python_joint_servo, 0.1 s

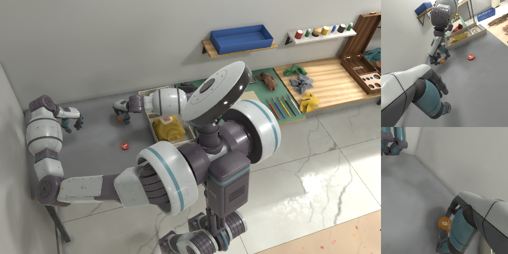R joints 67 27 -76 91 21 -65 64, 745 5 28, 3 1 -100, 99 11 3, 23, tips 25 28 134, 25 88 135, 8 55 84. L joints 61 39 -39 74 83 -82 -66, 750 280 108, -1 6 -100, -11 99 6, 22, tips 21 -37 153, 30 -79 155, 6 -79 154. Torso joints 522. Base. Camera -381 511 1531, 45 -42 -78, -58 -81 10
right.servo_j([1.175, 0.477, -1.321, 1.594, 0.371, -1.127, 1.112])
right.gripper.move(0.023)
right.move_thumb(0.025, 0.028, 0.134)
right.move_index(0.025, 0.088, 0.135)
right.move_middle(0.008, 0.055, 0.084)
left.servo_j([1.069, 0.673, -0.688, 1.289, 1.450, -1.426, -1.158])
left.gripper.move(0.022)
left.move_thumb(0.021, -0.037, 0.153)
left.move_index(0.030, -0.079, 0.155)
left.move_middle(0.006, -0.079, 0.154)
torso.move(0.522)
base.move(0.000, 0.000, 0.000)

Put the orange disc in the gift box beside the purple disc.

right.servo_j([1.175, 0.485, -1.319, 1.612, 0.372, -1.137, 1.113])
right.gripper.move(0.020)
right.move_thumb(0.025, 0.030, 0.133)
right.move_index(0.025, 0.085, 0.134)
left.servo_j([1.068, 0.673, -0.688, 1.290, 1.450, -1.426, -1.158])
left.move_thumb(0.022, -0.037, 0.154)
left.move_index(0.030, -0.080, 0.155)
left.move_middle(0.006, -0.080, 0.155)
